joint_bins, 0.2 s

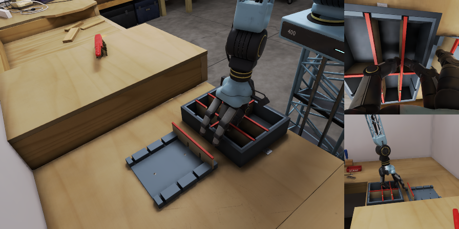R joints -10 32 2 134 -20 6 20, 535 95 68, 12 1 -99, 97 20 12, 1, tips 0 -13 175, 30 95 176, 0 11 178, -30 95 176. Torso joints 544. Camera 885 561 614, -24 -73 -65, -91 40 -12

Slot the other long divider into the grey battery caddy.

131 122 131 129 129 133 127 2 128 128 128 128 128 128 128 129 127 128 128 128 128
